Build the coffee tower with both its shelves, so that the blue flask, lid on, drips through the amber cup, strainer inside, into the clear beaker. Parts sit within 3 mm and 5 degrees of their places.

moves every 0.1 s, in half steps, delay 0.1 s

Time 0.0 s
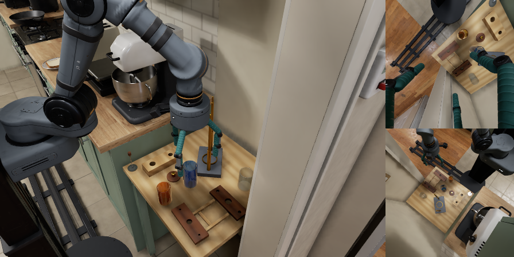C539 R496641391499600500439500579128e448533397

hold
B500496494
B500487479
B500475461
B501468449
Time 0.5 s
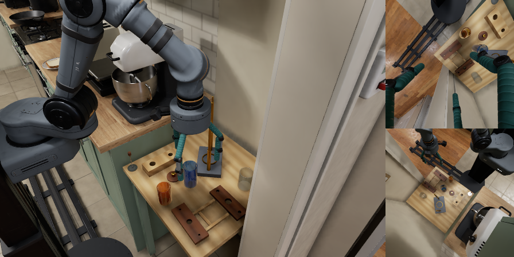C539 R498640380500600499444501583128e451533388

B502467448
B502473457
B502484475
hold
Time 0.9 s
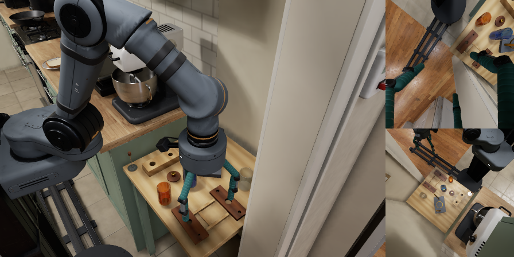C539 R503641353499600501455499589128e457533368

hold
hold
hold
hold
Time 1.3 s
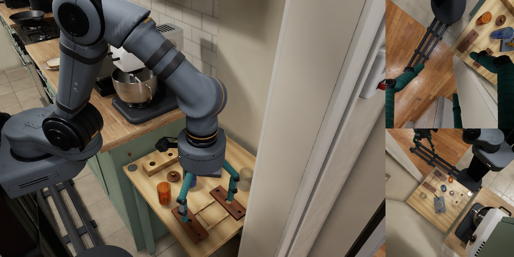C539 R502641355500600500455500589128e456533369

hold
hold
hold
hold
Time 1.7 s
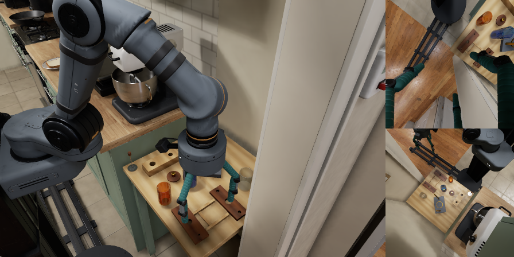C539 R502641355499600500455500589128e456533369

hold
R510514522501510498464
R523528543503520495500
R526532553504526493500
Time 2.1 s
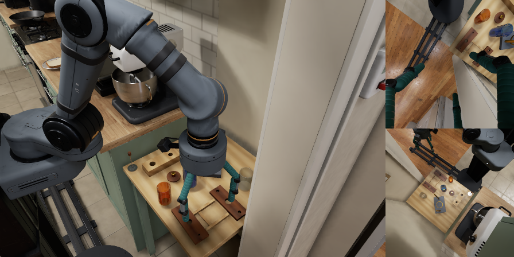C539 R505644359501600501461500592121e459534371

R523530552504532491500
R520528546504534491500
R519526544505536490500
R518524543505536488500
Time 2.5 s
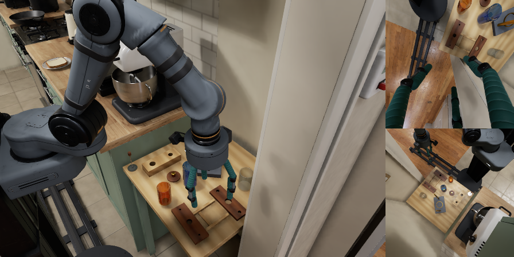C539 R509649368507600502482499598092e462535375

R517522543505536488500
R515522544505536490500
R516522541505536490500
R518524543505534488500
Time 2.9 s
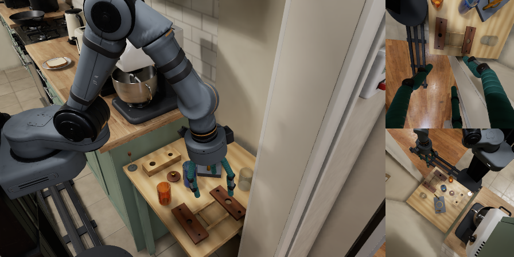C539 R513655378517599503513495599092e465536382

R520524546505534488500
R521526550507534488500
R523528552508534485500
R525528549508534485500
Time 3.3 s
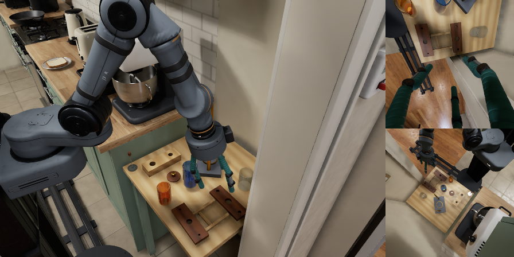C539 R518661389527596501538488592092e470538389

R524526547511532487500
R527524550513530486500
R528524552515530485500
R533526555516530483500
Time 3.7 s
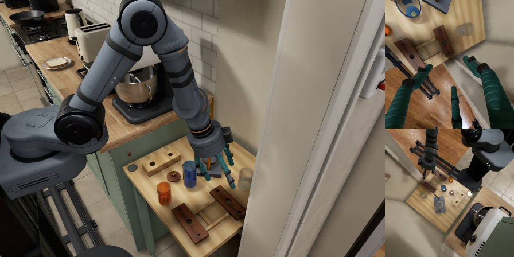C539 R523667399537593501557477579092e475544393

R535528557516528483500
R537530558520526484500e523544535
R542532559522526483500e518548532
R545534562526522482500e518554528
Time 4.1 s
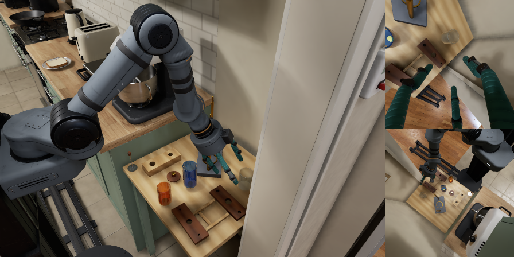C539 R532674411548588503569460561092e479553401

R545536562529518483500e519564522
R547540563533514484500
R549544561533512486500
R545546554532510489500
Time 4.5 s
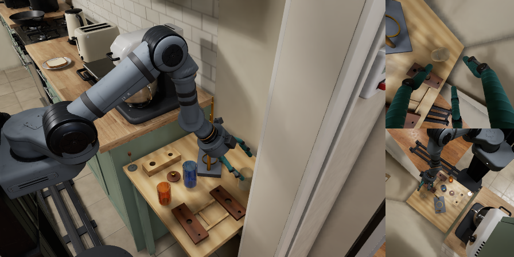C539 R542683424559579514570441540092e483568405

R540546545526508490500
R532540532521506492500
R523534522515506496500
R512520511
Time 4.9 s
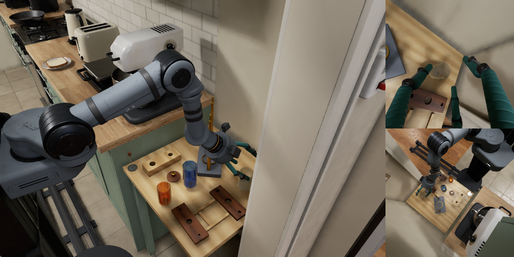C539 R549691431564574522569432527092e486579406

hold
hold
hold
R509512502
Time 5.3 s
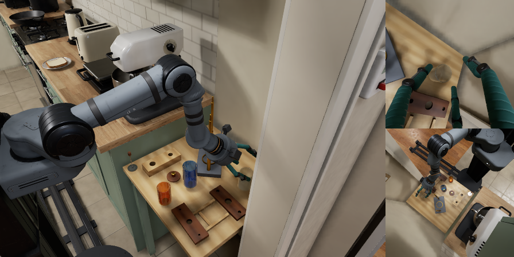C539 R549693432564573523569432525092e487582407

R516528504501500502500
R516536504501500504500
R514534504
R514530504
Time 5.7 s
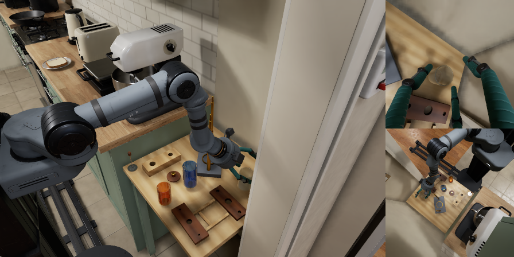C539 R553700433563574523570433525092e490589407

R510526505
R509520504
R507514502
R504508499
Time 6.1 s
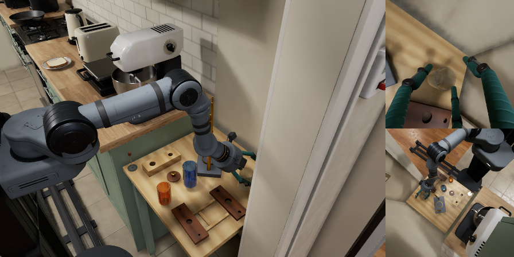C539 R555704433563574523570433525092e491594408

hold
R500500500
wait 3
R498502501500500500467
R498504501
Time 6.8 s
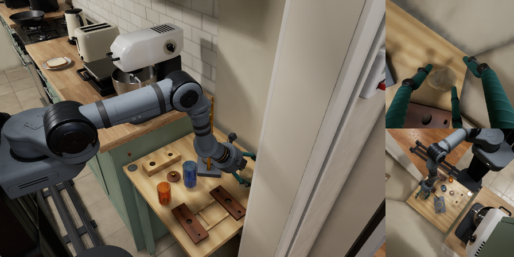C539 R555705433563574523570433525092e491594408

hold
hold
hold
hold
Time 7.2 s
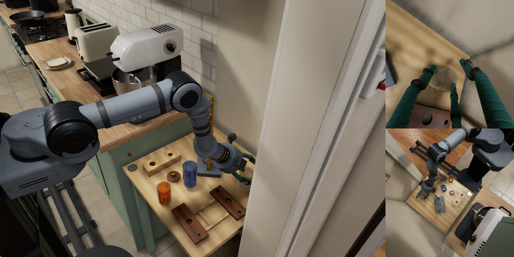C539 R555705434563574523570433525068e491595408

hold
R500498500
R500490500
R498478501
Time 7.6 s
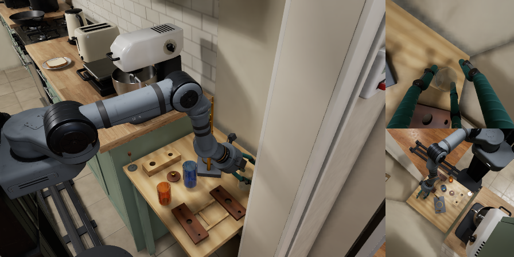C539 R555704434563574523570433525067e491594408

R491460498501504502500
R482442495502506501500
R464428490502508501500
R446422486504512501500
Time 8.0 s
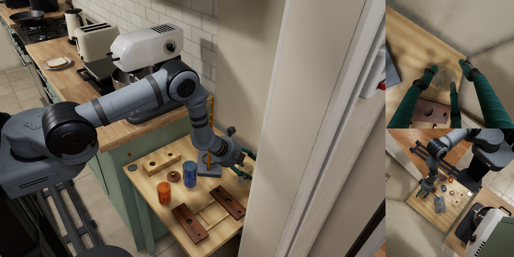C539 R550693432563574522571433521067e487582407

R431422484504514501500
R421426487505516503500
R414432491505516503500
R410436499502516501500
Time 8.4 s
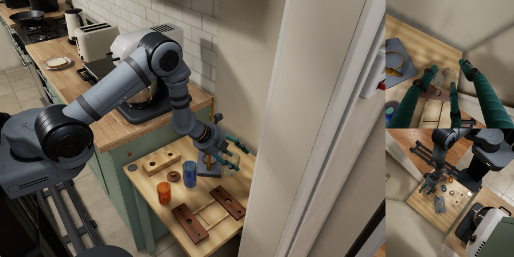C539 R534677430565574518574433510067e475564409

R405442509502516501500
R402448520502518501500
R401458533502518499500
R403472545500516500500e416474562
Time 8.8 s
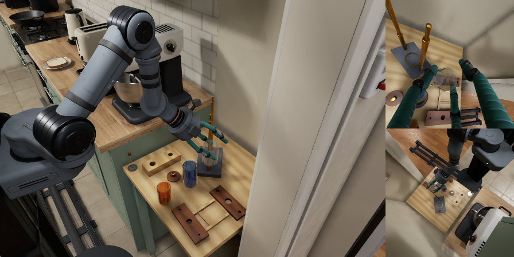C539 R513665434567574512574433500067e459552417

R411492559500516500500e422492575
R424510568498516501500e436510587
R443534577496514501500
R463556581496512501500
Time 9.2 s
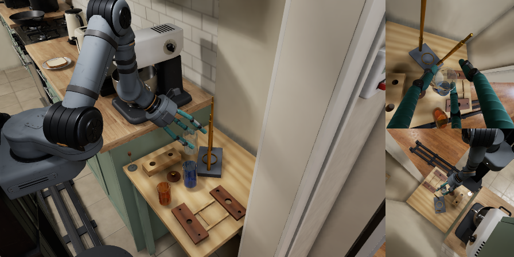C539 R498667447568574503574433492067e445554435

R487572579496508501500
R506580571497506503500
R522582560497504503500
R533578551497504503500
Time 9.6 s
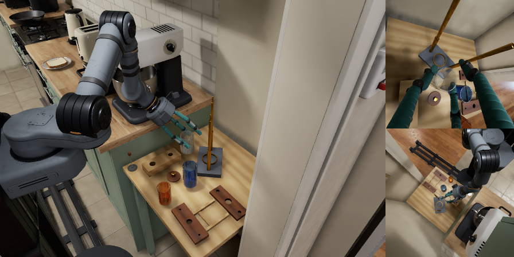C539 R497681461567574497574433490067e445566451

R544562537499504502500
R546546522501502502500
R540528509501502502500
R532512501
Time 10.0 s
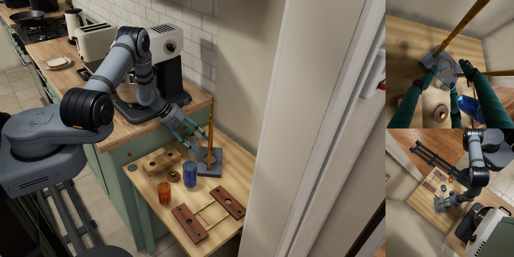C539 R507695468566575492574434489067e454582460

R516504499
R506500498
hold
hold
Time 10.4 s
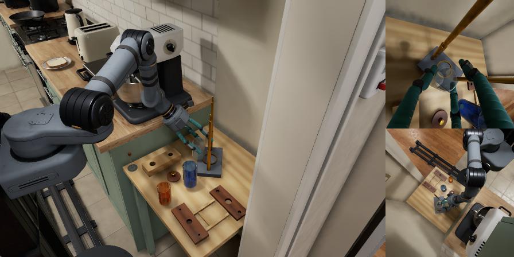C539 R509695468565575492574434489067e456582460

hold
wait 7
R520498496
R540498493499500498500
R551500489497500497500
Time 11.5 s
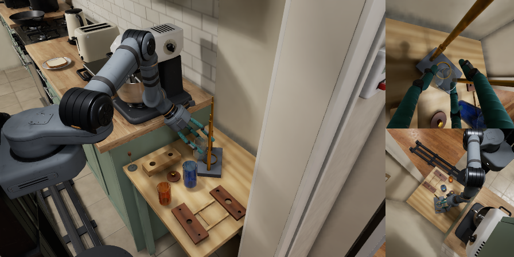C539 R513695467566575492574434489067e459583458

R549502490496500495500
R533508493
R515512496
R506514498
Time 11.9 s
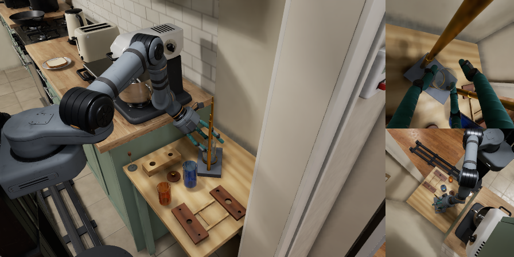C539 R521697465567573491573432490067e463586457

R502514499
R501510502
hold
hold
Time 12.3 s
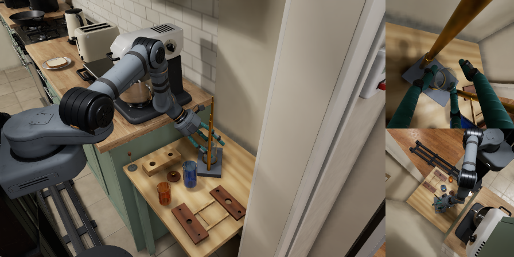C539 R521699465567573491572432490067e464588457

hold
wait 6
R499500498500500500510
R499500498500500500509
hold
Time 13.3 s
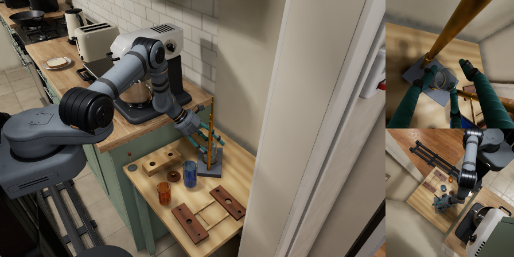C539 R521699465568573491572432490073e464588457

R500500500
R494494502
R484482503
R472470504
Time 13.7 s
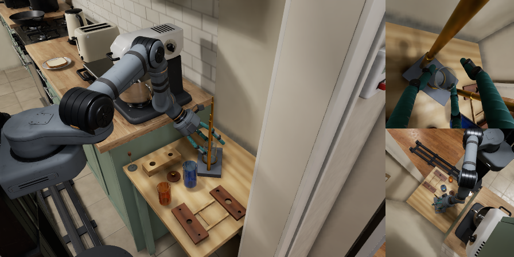C539 R520697465567573491573432490076e462586457

R464460506
R460456507
R460456505
R468466503
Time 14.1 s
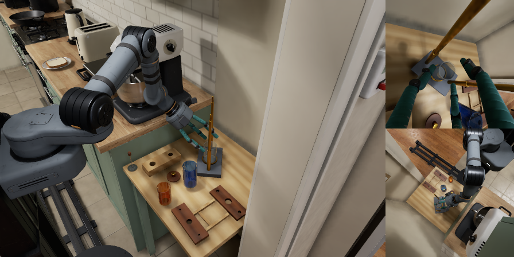C539 R511688467568573491572432490076e456577458

R484484503
hold
hold
R502500499
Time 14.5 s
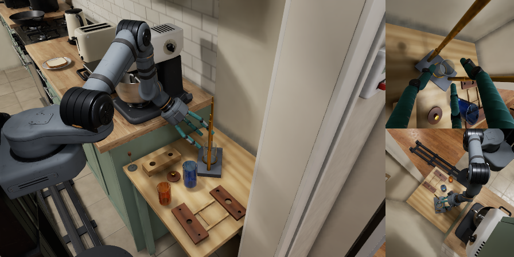C539 R510686467568573491572432490076e454575459

R496494499499496502530
R485484498493488504500
R480478497487480506500
R480476495485474506500
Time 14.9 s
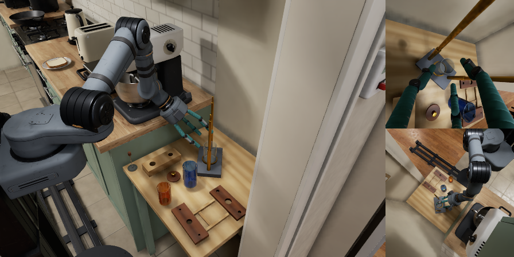C539 R507683467566575493575434500077e453571458

R483480490485472506500
R485482485483468505500
R487486485483466505500
R491488484485468504500
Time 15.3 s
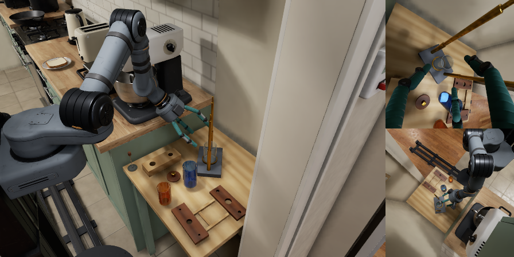C539 R503679464564577499574438525106e452565453

R494488485485468504500
R493490483485466504500
R493492483485466504500
R495492483485466504500
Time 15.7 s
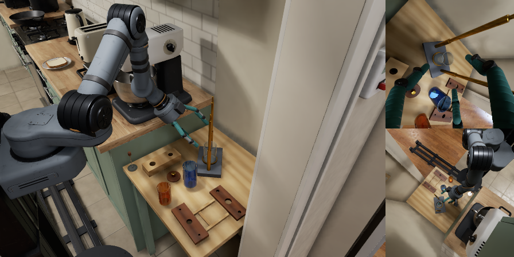C539 R502677461561579506567445550106e453560447

R497492482487466504500
R499494482487466504500
R498494480486468502500
R499494482486468502500
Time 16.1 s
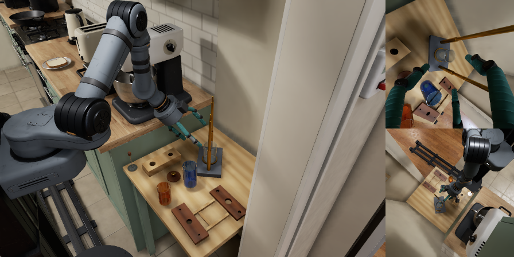C539 R501675457557582513552453571106e456557440

R499494482486466502500
R501494481484466503500
R503496480484466503500
R501496481486466502500
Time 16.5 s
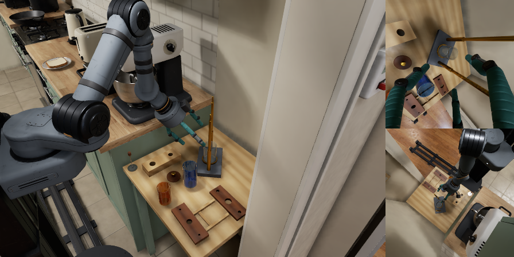C539 R501674453552584516535462586106e458554435

R503496480485466500500e512488461
R502496479485466500500e509492460
R503496480485466500500
R505498480485466500500
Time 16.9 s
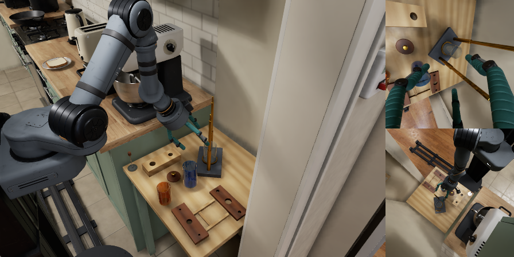C539 R501673448546586520508473596106e461551426

R505498482485466500500
R507496479485466500500
R506496477485468500500e508492464
R507498479485468500500e507494465
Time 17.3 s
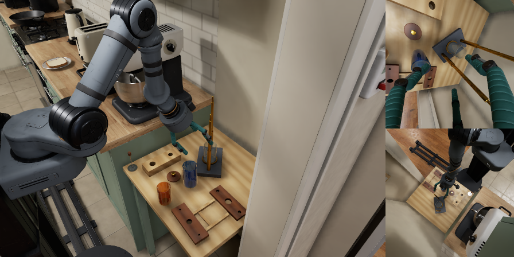C539 R502673444541589522483484597106e464549419

R507500481485466498500
R509500481485466498500
R511500480484466501500
R513500480485468500500
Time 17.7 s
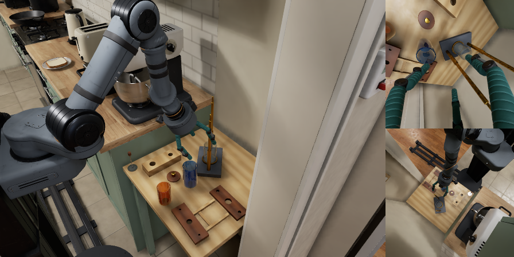C539 R504673440537590521461494592106e466549415

R511502480485468498500
R511502480485466498500
R513502482485466498500
R515504481485466500500
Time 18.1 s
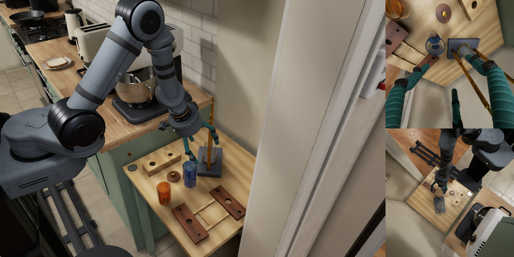C539 R507673435532593520436506576106e470548411

R515506481485466500500
R517506479485468498500
R515506481485468498500
R516508483485466500500
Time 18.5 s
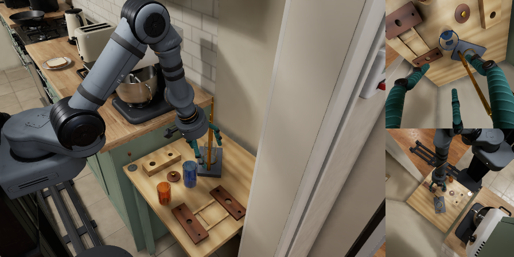C539 R510674431527595517419513557106e473548408

R518510482485466500500
R519510480485466500500
R520512482485466500500e505522480
R522514481486466502500e500530471
